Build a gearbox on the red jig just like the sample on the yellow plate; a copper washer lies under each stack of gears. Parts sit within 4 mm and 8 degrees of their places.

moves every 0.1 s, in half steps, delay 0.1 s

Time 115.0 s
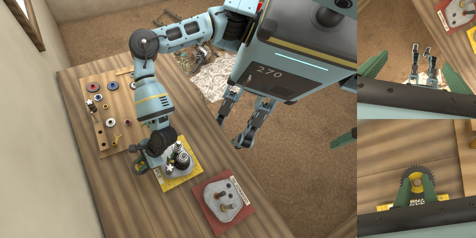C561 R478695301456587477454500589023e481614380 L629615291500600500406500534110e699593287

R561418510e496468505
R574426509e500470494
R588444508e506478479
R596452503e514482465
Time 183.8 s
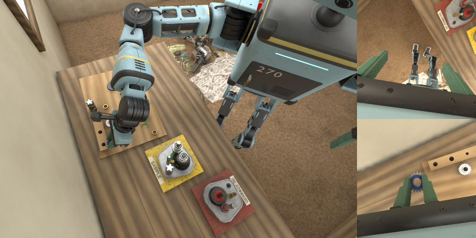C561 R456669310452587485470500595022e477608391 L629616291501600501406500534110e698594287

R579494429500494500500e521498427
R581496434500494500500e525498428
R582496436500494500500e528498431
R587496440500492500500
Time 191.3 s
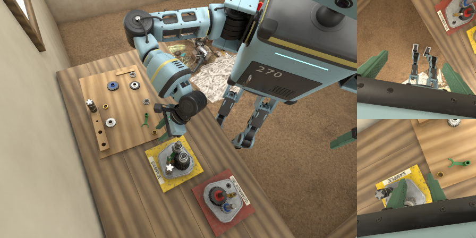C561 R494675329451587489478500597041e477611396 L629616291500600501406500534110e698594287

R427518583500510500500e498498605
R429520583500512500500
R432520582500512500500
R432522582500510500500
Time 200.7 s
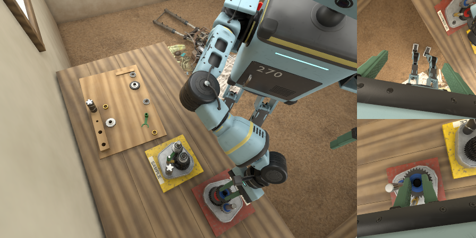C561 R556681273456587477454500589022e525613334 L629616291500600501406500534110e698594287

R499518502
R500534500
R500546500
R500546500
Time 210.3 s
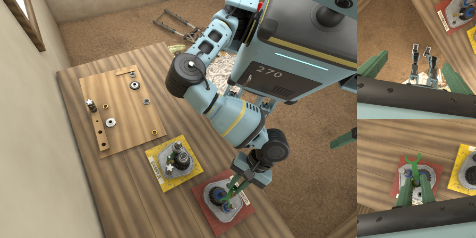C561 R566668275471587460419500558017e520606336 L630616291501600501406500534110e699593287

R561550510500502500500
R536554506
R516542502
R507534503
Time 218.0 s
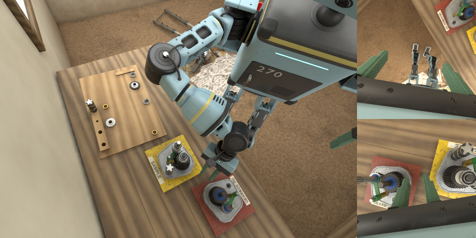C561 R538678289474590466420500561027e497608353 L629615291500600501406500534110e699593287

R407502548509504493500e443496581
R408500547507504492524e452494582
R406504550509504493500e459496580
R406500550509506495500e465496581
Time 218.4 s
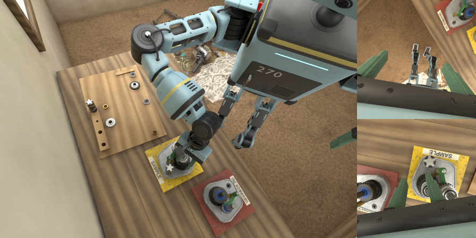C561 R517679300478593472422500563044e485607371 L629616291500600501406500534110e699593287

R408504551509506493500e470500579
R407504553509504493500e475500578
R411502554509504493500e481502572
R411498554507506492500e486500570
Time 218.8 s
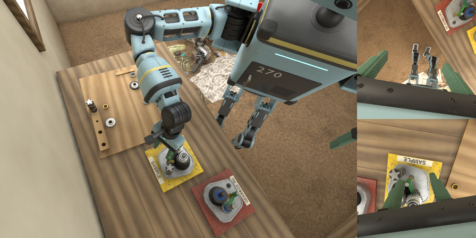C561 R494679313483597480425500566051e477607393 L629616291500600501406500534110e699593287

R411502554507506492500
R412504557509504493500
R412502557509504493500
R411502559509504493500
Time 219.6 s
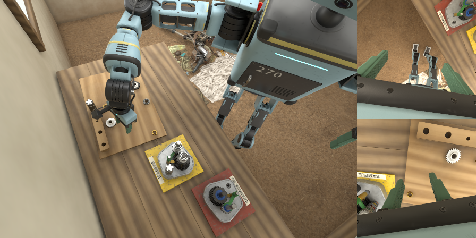C561 R458680338493599492430500571051e475608415 L630616291500600501406500534110e699593287

R416502563507504494500
R416504563507504494500e502496512
R416504563506502496500
R416504563506502496500
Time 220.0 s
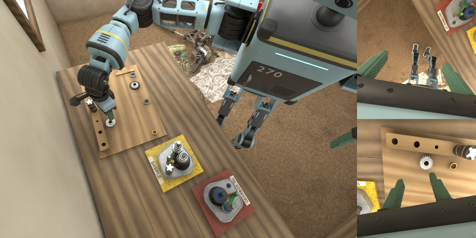C561 R439680352497600497431500573051e476609419 L630615291500600500406500534110e699593287

R420510564
R421512561503502499500
R432516554
R447520541
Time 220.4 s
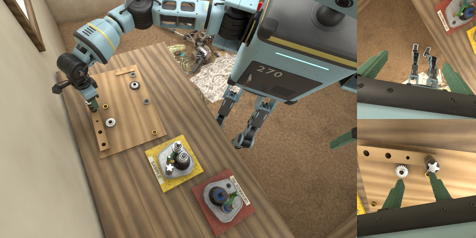C561 R422683366500600500433500574051e476609418 L630616291500600501406500534110e699593287

R466520525
R484518513
R493510506
hold
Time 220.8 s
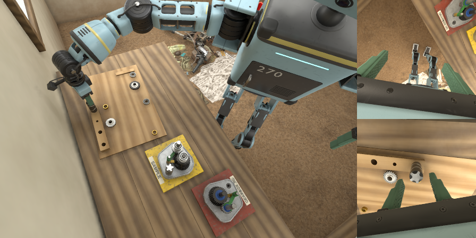C561 R415687371500600500432500574051e475612414 L630616291500600501406500534110e699593287

hold
R504508500
R507516503
R506530502
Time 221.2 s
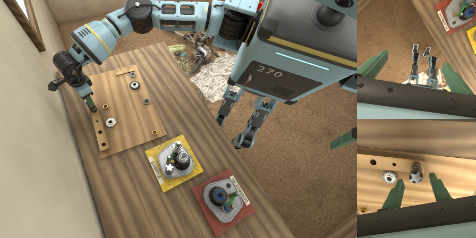C561 R416688371500600500432500574051e476612415 L630616291500600501406500534110e699593287

R502542501
R500542500
R500534500
R500524500
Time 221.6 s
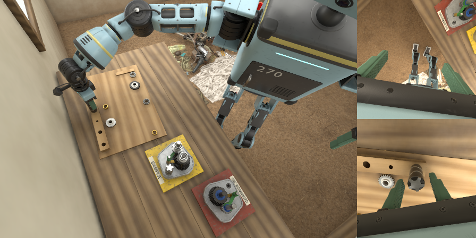C561 R416696371500600500433500574051e476614413 L629616291500600501406500534110e699593287

R500514500
R500506500
hold
hold
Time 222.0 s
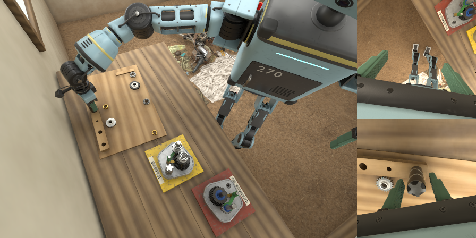C561 R416699371500600500432500574051e476616411 L630616291500600501406500534110e699593287

R500500500500500500460
R500500500500500500460
R500500500500500500460
R500500500500500500466
hold
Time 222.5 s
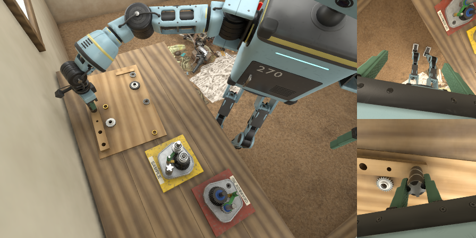C561 R416699371500600500432500574031e476616411 L630616291500600501406500534110e699593287

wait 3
R500486500
R502468501
R509450499
R523440496
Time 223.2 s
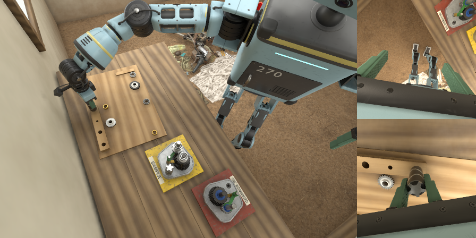C561 R417693371499600500433499574031e476613415 L629616291501600501406500534110e699593287

R554450496
R578464493
R594476491
R600484487499500497500
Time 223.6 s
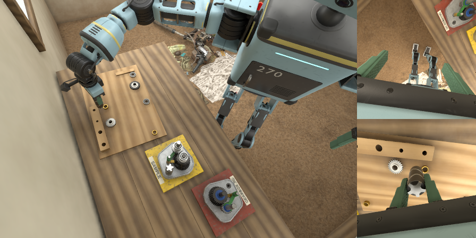C561 R432685370499600500432499574031e477610429 L629616291500600501406500534110e699593287

R605490487
R607492486501498498500
R609494482e508504523
R607496481e505506513
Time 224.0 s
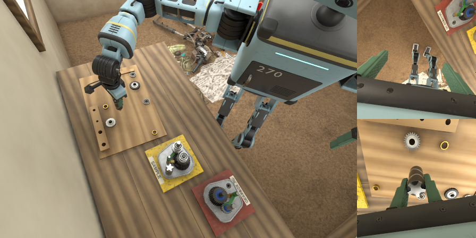C561 R452684367499600500432499573031e479609435 L629616291500600501406500534110e699593287

R606496478e503502503
R606494474499498497500e499498491
R606496472e493500480
R603498471
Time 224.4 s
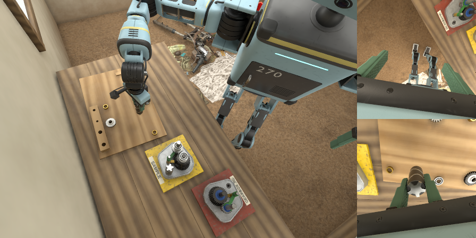C561 R476683362500600500431500573031e480610437 L629615291500600501406500534110e699593287

R601498465
R600496461500498500500
R597496458e485494427
R596496455e487490415
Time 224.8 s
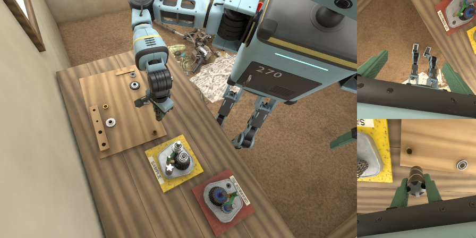C561 R500684353500600500431500572031e476610423 L629615291501600501406500534110e699593287

R594494450e492492404
R592498449501498498500e499498396
R590496444e508500391
R587496440e516498388
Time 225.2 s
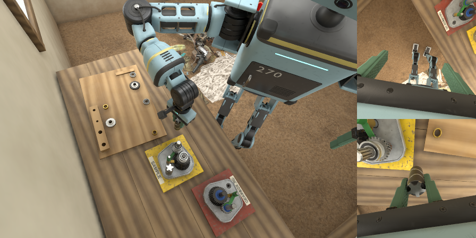C561 R521683341500600500430500571031e476609400 L629615291501600501406500534110e699593287

R584496437e525498385
R584496433500498500500e533500386
R581494429e542500392
R579496429e548502399
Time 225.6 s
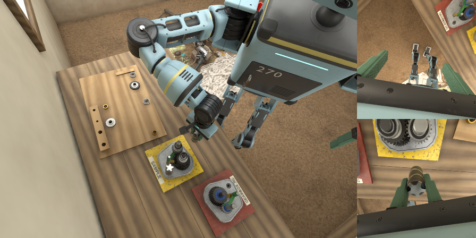C561 R537683328500600500429499571031e481609380 L629615291501600501406500534110e699593287

R574498429e553504407
R573498426498498499500e559504414
R573498422e566504419
R571500421e570506423
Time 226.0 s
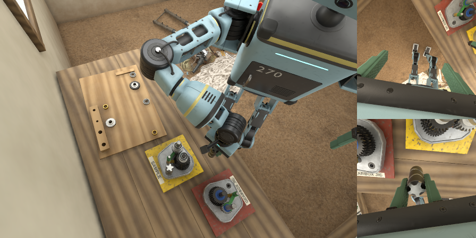C561 R554683311500600500429500570031e493610359 L629615291501600501406500534110e699593287

R569502422e572508430
R566504423e575512438
R556508432e568512450
R544514445e559514461
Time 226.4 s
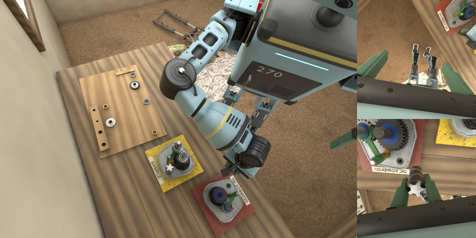C561 R569684294500600500429500570031e509612343 L630615291500600501406500534110e699593287

R528518464e540516475
R513514479e522510489
R503510493e508506497
R499502497e503500499
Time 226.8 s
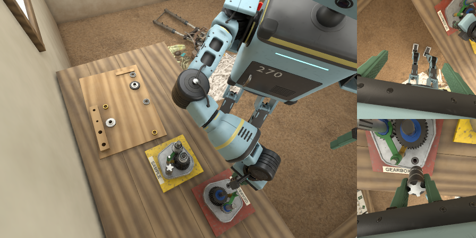C561 R574688287500600500429500570031e519615337 L629615291500600501406500534110e699593287

hold
hold
R491500494
R486504488
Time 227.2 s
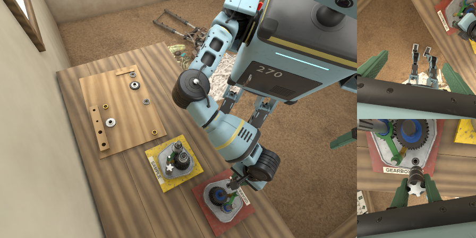C561 R574689286500600500429500570031e519616337 L630616291500600501406500534110e699593287

R486508488
R490510492
R495512496
R501512498
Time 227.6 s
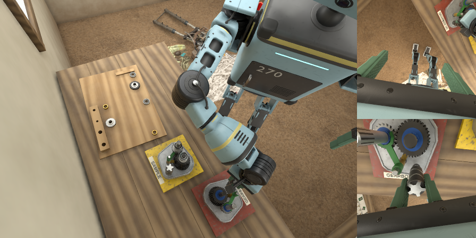C561 R571691284500600500429500570031e519617337 L629616291500600501406500534110e699593287

R502510501
R500508500
R500504500
hold
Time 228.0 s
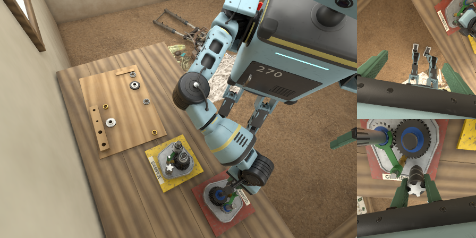C561 R571694284500600500429500570031e520618337 L629616291500600501406500534110e699593287

hold
R500502500
R500508500
R500514500
R500514500
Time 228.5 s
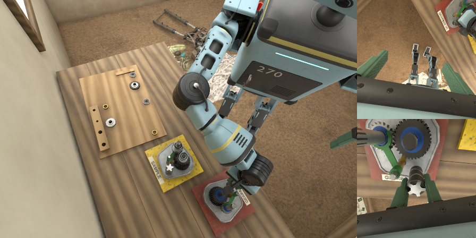C561 R571696284500600500429500570031e520620337 L629616291500600501406500534110e699593287

R500512500
R500506500
hold
hold
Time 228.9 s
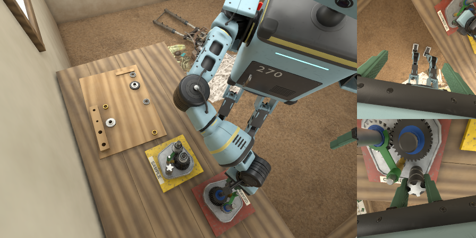C561 R571698284500600500429500570031e520621337 L630616291500600501406500534110e699593287

R500500500500500500510
R500498500500500500509
R500486500
R500470500
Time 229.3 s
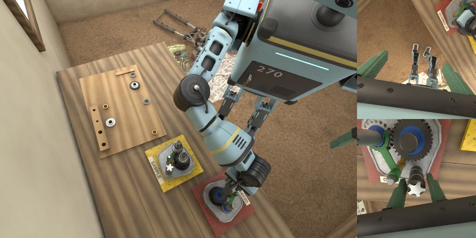C561 R571698284500600500429500570040e520621337 L629616291500600501406500534110e699593287

R496450500
R486440503
R458444509499500502500
R429460514498502504500
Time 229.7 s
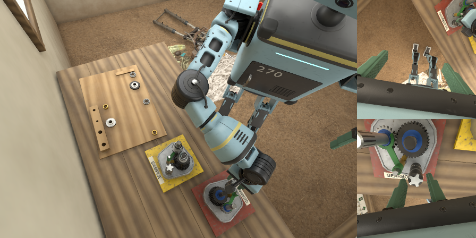C561 R569686285500600500429500570040e515614339 L630616291500600501406500534110e699593287

R408474519496504505500
R398484521494504504500
R397492525495506507500e437480554
R399496526494506509500
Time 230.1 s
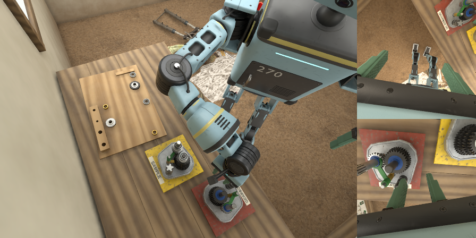C561 R549681289497600496431501572040e501609350 L629616291500600501406500534110e699593287

R398496527493506508500
R397500529493506508500
R398502532492508510500
R399504535494508510500
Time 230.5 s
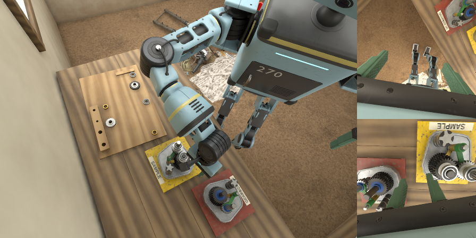C561 R526681295490599491435501576040e489608365 L629616291500600501406500534110e699593287

R401504537494508510500e462494567
R402506540492508510500e465494570
R405508543491508511500e468498573
R408510547493508512500
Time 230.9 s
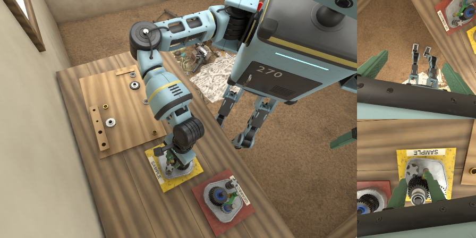C561 R504682304482597486439500580040e481607380 L630616291500600501406500534110e699593287

R409512549494508510500
R409514554494508510500
R412516557493508512500
R414518558491508511500
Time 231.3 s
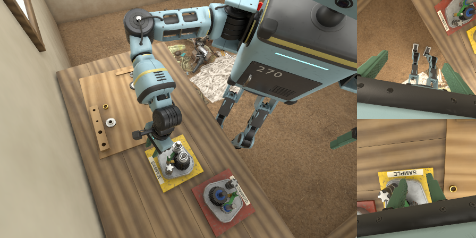C561 R486684314474595482444500583040e477609393 L630616291500600501406500534110e699593287

R415518560494508510500e492504577
R416520563494506510500e497498572
R420520564494506510500
R423522566494506509500
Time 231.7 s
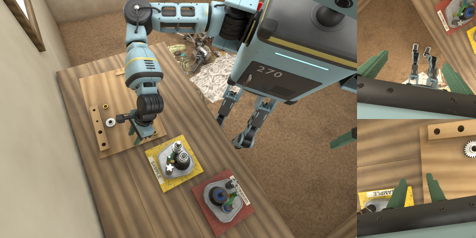C561 R467689328465591479448500586040e475610410 L630616291500600501406500534110e699593287

R423526566496506509500
R423528566496506509500
R428530566495506507500
R432532565
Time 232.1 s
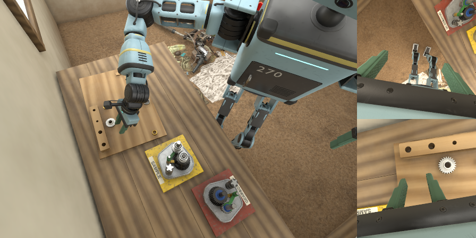C561 R448695344457588477453500588040e477612426 L630616291500600501406500534110e699593287

R445534555499502502500
R459534542
R477530525
R488522513
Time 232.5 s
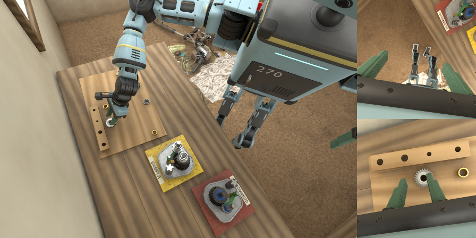C561 R438702355456587477454500589040e478612430 L629616291500600501406500534110e699593287

R496512505
hold
hold
hold
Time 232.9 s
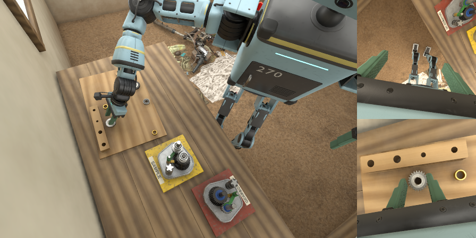C561 R436705356456587477454500589040e478613429 L630616291500600501406500534110e699593287

R498506499
R494514498
R496522498
R498526499
R500522500
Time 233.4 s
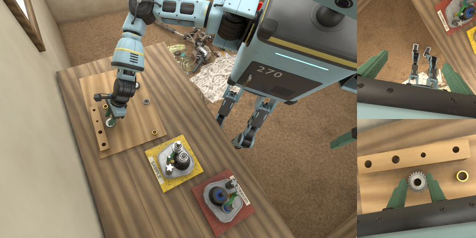C561 R436707356456587477454500589040e477613427 L629616291500600501406500534110e699593287

R500514500
hold
R500502500
R500500500500500500461
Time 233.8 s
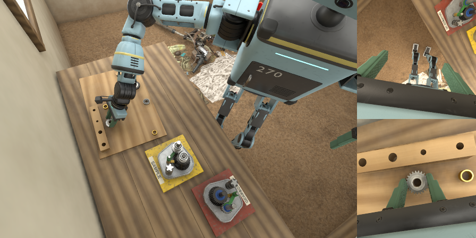C561 R436711356456587477454500589040e477614425 L630616291500600501406500534110e699593287

hold
hold
hold
hold
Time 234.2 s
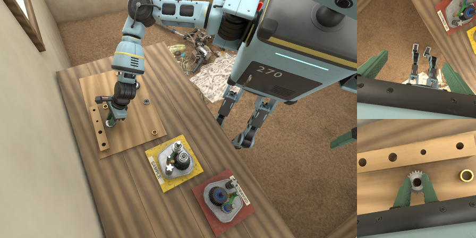C561 R436711356456587477454500589022e477614425 L630616291500600501406500534110e699593287

hold
R501486498
R502466494
R511444479
R518428460
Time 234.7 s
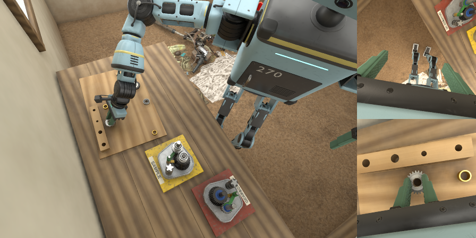C561 R436707355456587477454500589022e477614427 L629616291500600501406500534110e699593287

R531430439
R539438425
R545448417e490490444
R550456415e492488436
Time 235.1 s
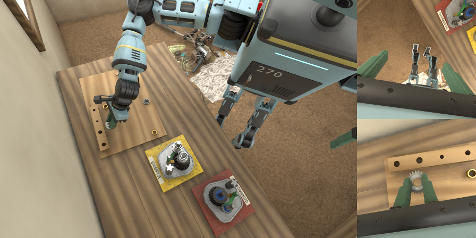C561 R443691341456587477454500589022e476611421 L630616291501600501406500534110e699593287

R553460412e493488426
R556466415
R558466416
R560470416
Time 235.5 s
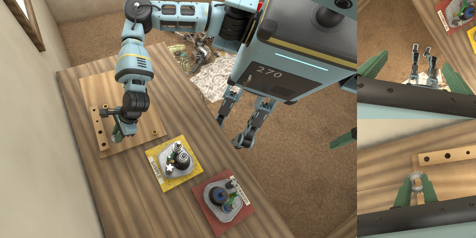C561 R456683322456587477454500589022e475609404 L629616291501600501406500534110e699593287

R564472418
R567472420e516488418
R570474423e521486416
R576476425e525490417
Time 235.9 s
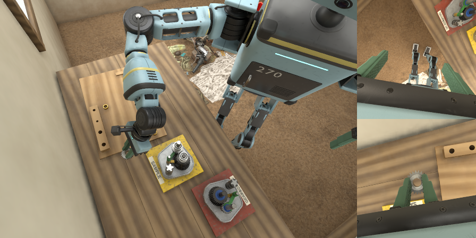C561 R468677306456587477454500589022e478608390 L629616291501600501406500534110e699593287

R578478430e530492421
R581474434e535490424
R585478440e539490425
R590486444e543494427
